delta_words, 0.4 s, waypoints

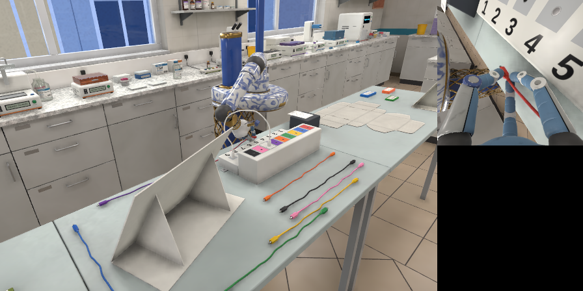R 135 560 1268, 52 69 50, -49 73 -48, 10, tips 0 -21 149, 7 4 147, -7 4 147. Base. Camera 593, -2 42 91, 100 4 0

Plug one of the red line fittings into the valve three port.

R close 10t500519494i499500500m501499499 B500500500
